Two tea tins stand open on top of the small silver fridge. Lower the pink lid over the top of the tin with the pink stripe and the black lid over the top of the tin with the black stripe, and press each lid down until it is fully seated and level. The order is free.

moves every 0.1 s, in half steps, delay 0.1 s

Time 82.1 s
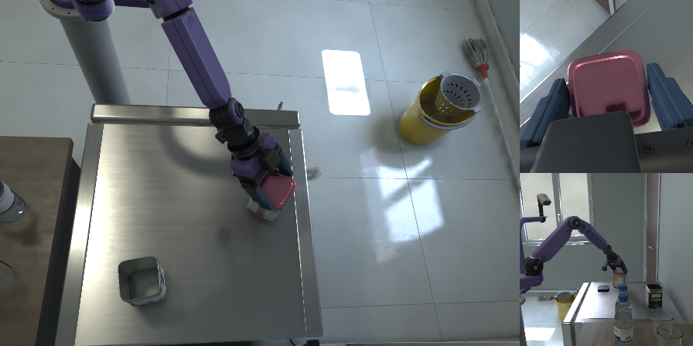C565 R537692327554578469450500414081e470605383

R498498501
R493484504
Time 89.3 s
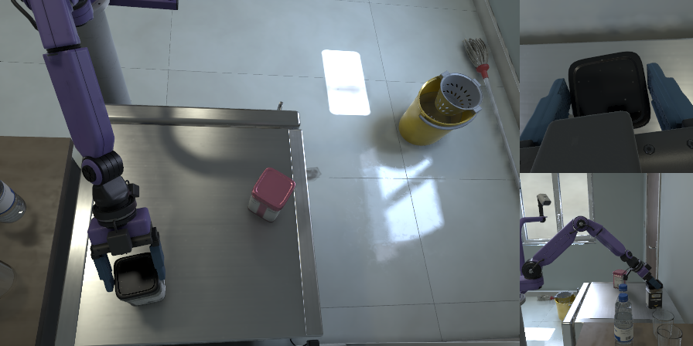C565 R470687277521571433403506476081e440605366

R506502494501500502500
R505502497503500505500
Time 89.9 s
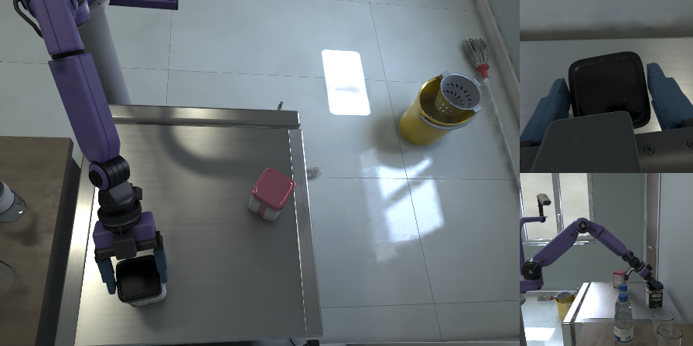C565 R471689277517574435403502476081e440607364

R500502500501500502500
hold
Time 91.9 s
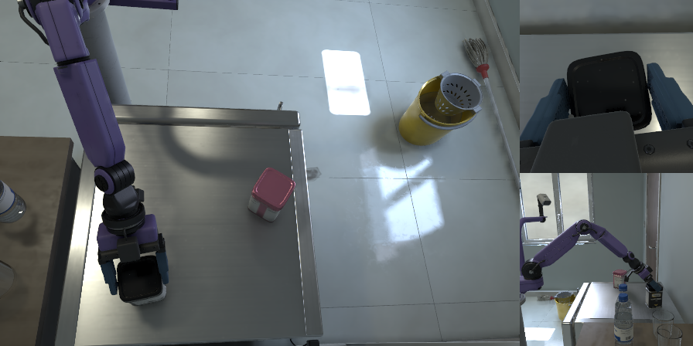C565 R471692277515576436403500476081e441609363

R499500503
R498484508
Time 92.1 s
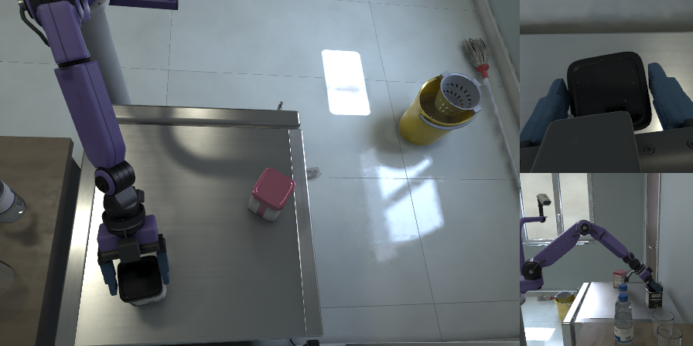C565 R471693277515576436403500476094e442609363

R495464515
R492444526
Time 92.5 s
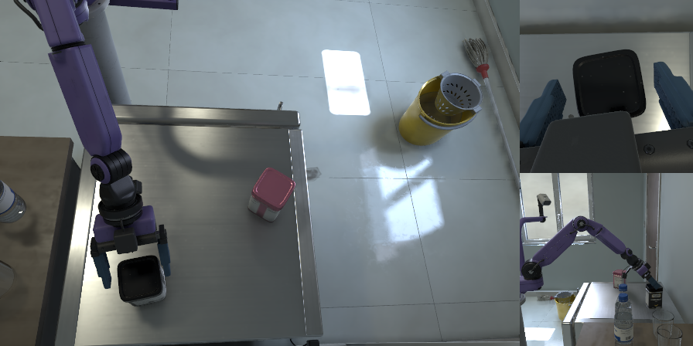C565 R470685280515576436403500476094e440603367

R488438548
R490454538
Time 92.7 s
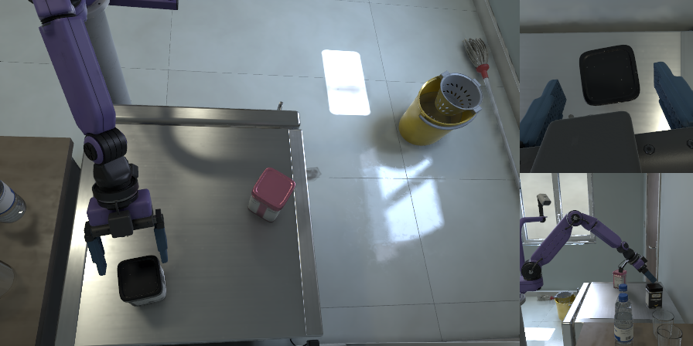C565 R469677285515576436403500476094e437597373

R493470525
R496486514
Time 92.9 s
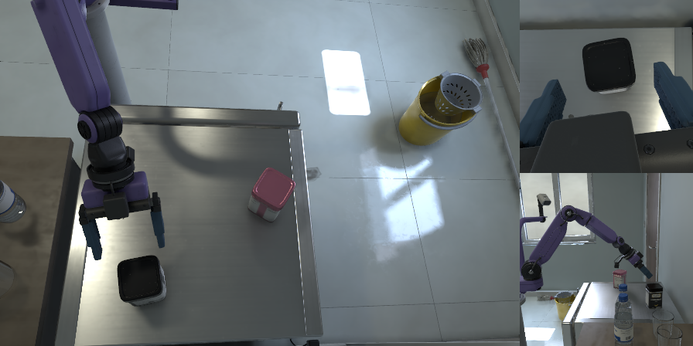C565 R468672289515575436403500476094e435593378

hold
hold
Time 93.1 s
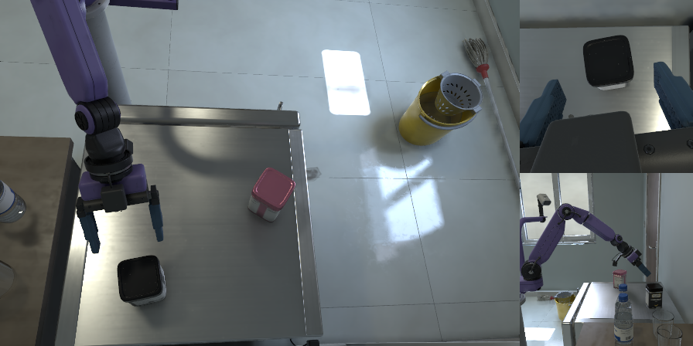C565 R467670291515576436403500476094e434591380

hold
hold
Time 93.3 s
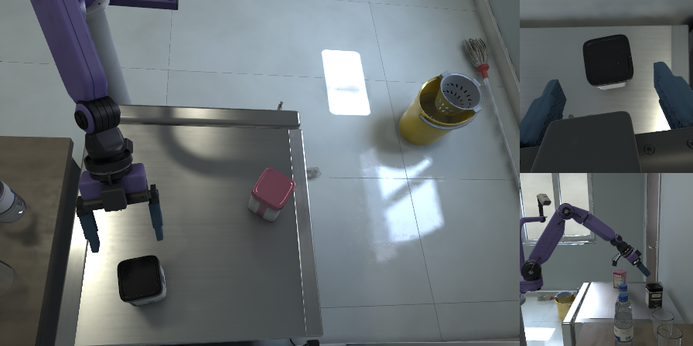C565 R467670291515576436403500476094e434591380

hold
hold
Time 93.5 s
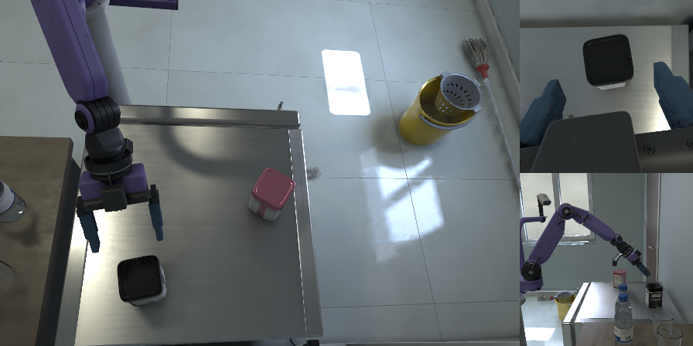C565 R467670291515576436403500476094e434591380

hold
hold
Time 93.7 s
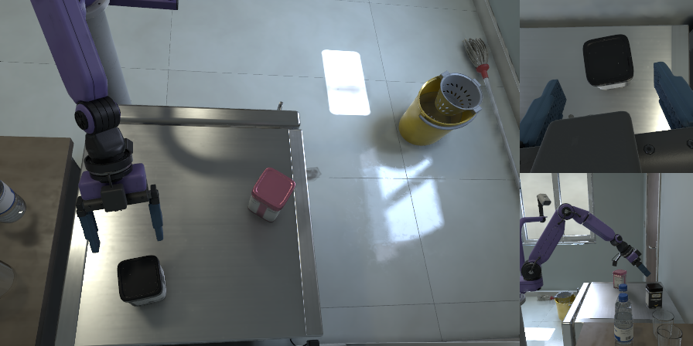C565 R467670291515576436403500476094e434591380

hold
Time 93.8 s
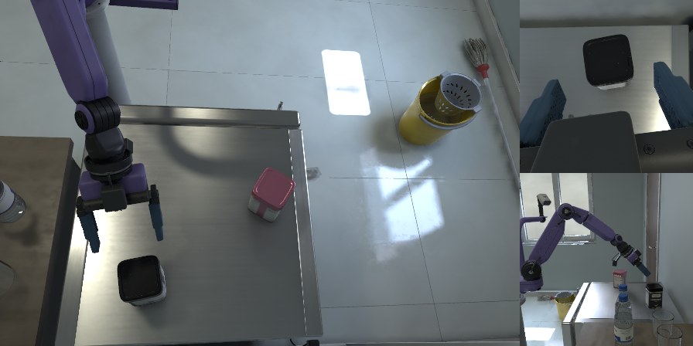C565 R467670291515576436403500476094e434591380

hold
hold
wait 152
done
